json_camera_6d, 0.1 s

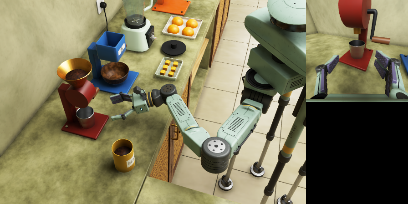R -168 29 1358, -96 24 11, -10 -71 70, 96. Camera 1076, -2 -70 -72
{"arm": {"position": [-0.168, 0.029, 1.358], "rotation": [-0.246, -0.662, -0.708, -0.101, -0.709, 0.698], "gripper": 0.096}}

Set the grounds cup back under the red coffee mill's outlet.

{"done": true}
